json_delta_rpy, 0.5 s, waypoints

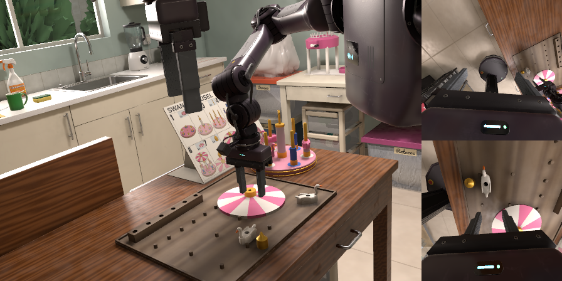R 319 -269 120, -1 -1 -100, 76 -65 0, 46. L 444 159 478, 0 0 -100, 21 -98 0, 110. Base. Camera 423 702 586, -1 -95 -31, -99 6 -13

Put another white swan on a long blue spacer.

{"right": {"position": {"x": 32.3, "y": 54.1, "z": -30.6}, "rotation": {"roll": 0.0, "pitch": -0.2, "yaw": -3.3}}, "left": {"position": {"x": -0.1, "y": 1.0, "z": 0.1}, "rotation": {"roll": -0.1, "pitch": 0.0, "yaw": 0.0}}}
